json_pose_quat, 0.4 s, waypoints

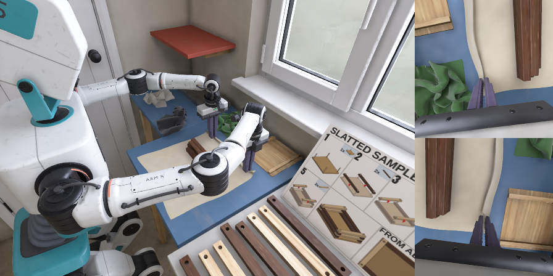R 611 -179 773, 1 0 -100, 100 0 1, 7. L 609 70 773, 1 0 -100, -100 0 -1, 6. Base. Camera 147 -648 1452, 40 66 -63, 85 -52 -1
{"right": {"position": [0.611, -0.179, 0.773], "rotation": [0.003, 0.705, 0.709, 0.002], "gripper": 0.007}, "left": {"position": [0.609, 0.070, 0.773], "rotation": [0.003, -0.708, 0.706, -0.004], "gripper": 0.006}, "base": [0.000, 0.000, 0.000]}

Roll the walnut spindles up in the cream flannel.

{"right": {"position": [0.606, -0.180, 0.769], "rotation": [0.001, 0.705, 0.709, -0.001], "gripper": 0.004}, "left": {"position": [0.604, 0.071, 0.768], "rotation": [-0.003, -0.708, 0.706, -0.001], "gripper": 0.003}}
